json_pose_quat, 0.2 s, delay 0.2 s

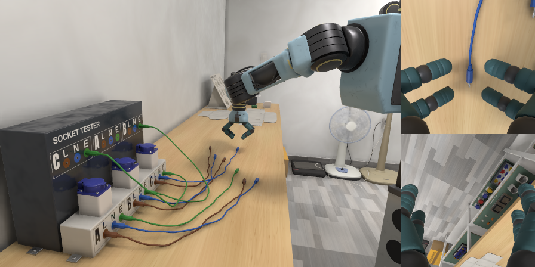R 345 -250 358, 0 0 -100, 0 100 0, 112, tips 19 -66 131, 19 66 131, -19 66 131, -19 -66 131. L 565 243 62, -2 0 -100, 48 88 -1, 31, tips 19 23 109, 19 -23 109, -19 -24 109, -19 23 109. Base. Camera -566 738 416, 93 -27 -26, -27 -96 0
{"right": {"position": [0.345, -0.250, 0.358], "rotation": [0.001, 0.000, -1.000, 0.000], "gripper": 0.112, "thumb": [0.019, -0.066, 0.131], "index": [0.019, 0.066, 0.131], "middle": [-0.019, 0.066, 0.131], "ring": [-0.019, -0.066, 0.131]}, "left": {"position": [0.565, 0.243, 0.062], "rotation": [0.011, -0.249, -0.968, 0.002], "gripper": 0.031, "thumb": [0.019, 0.023, 0.109], "index": [0.019, -0.023, 0.109], "middle": [-0.019, -0.024, 0.109], "ring": [-0.019, 0.023, 0.109]}, "base": [0.000, 0.000, 0.000]}

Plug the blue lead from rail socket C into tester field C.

{"right": {"position": [0.346, -0.250, 0.358], "rotation": [0.000, 0.000, -1.000, 0.001]}, "left": {"position": [0.569, 0.242, 0.052], "rotation": [0.011, -0.253, -0.967, 0.002], "gripper": 0.025, "thumb": [0.019, 0.018, 0.109], "index": [0.019, -0.018, 0.109], "middle": [-0.019, -0.019, 0.109], "ring": [-0.019, 0.018, 0.109]}}
